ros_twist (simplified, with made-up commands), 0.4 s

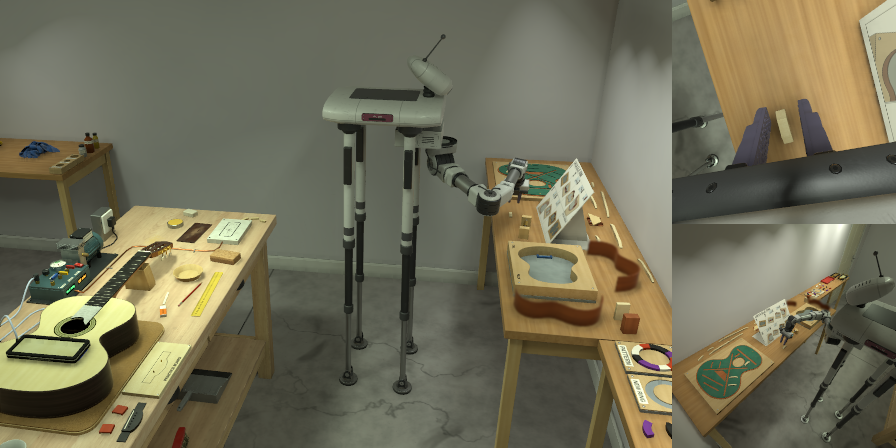R 588 140 73, 2 41 -91, 100 -4 0, 30. Base. Camera 349 -2731 1256, -19 88 -43, 98 21 -1

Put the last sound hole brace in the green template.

twist: {linear: {x: -0.009, y: -0.078, z: -0.019}, angular: {x: -0.01, y: 0.00, z: 0.15}}
gripper: {position: 0.030}
cmd_vel: {linear: {x: 0.000, y: 0.000}, angular: {z: 0.000}}
